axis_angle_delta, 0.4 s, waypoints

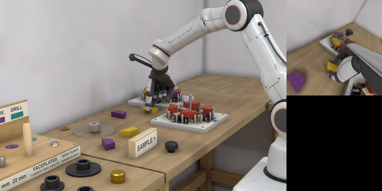R 729 -277 28, 20 13 -97, 26 -96 -7, 16, tips 22 40 176, 22 93 178, 9 62 105, -14 57 94, -30 55 85. Base. Camera -227 1308 503, 52 -83 -22, -85 -53 -1

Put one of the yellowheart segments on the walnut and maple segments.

position: 0.0 0.0 0.0; gripper: 0.0; thumb: 0.1 1.3 -0.3; index: 0.2 -1.4 -0.4; middle: 0.0 -0.1 -0.5; ring: 0.0 0.0 -0.4; little: 0.1 0.0 -0.4
base: 0.0 0.0 0.0
